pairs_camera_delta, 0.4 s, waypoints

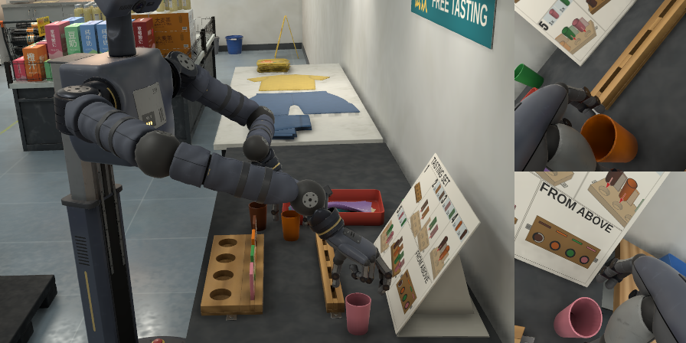R 214 237 1285, 4 94 34, 96 6 -27, 80, tips 15 -1 125, 24 94 126, 7 94 125, -10 40 66, -22 39 60. L 95 132 1722, 4 94 35, -93 -9 35, 73, tips 15 -2 125, 24 -90 125, 6 -91 125, -10 -40 67, -22 -39 60. Base. Camera 785, -4 -94 -35

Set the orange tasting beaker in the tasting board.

R: position x=+0 y=+1 z=+0 grip=+1 thumb thumb_x=+0 thumb_y=+0 thumb_z=+0 index index_x=+0 index_y=+0 index_z=+0 middle middle_x=+0 middle_y=+0 middle_z=+0 ring ring_x=+0 ring_y=+0 ring_z=-1 little little_x=+0 little_y=+0 little_z=+0 | L: position x=+0 y=+0 z=-1 rotation rx=+0.0 ry=+0.1 rz=+0.0 grip=-11 thumb thumb_x=+0 thumb_y=-4 thumb_z=+0 index index_x=+0 index_y=+8 index_z=+0 middle middle_x=+0 middle_y=+8 middle_z=+0 ring ring_x=+0 ring_y=+0 ring_z=+0 little little_x=+0 little_y=+0 little_z=+0 | base forward=+0 left=+0 turn_left=-0.1
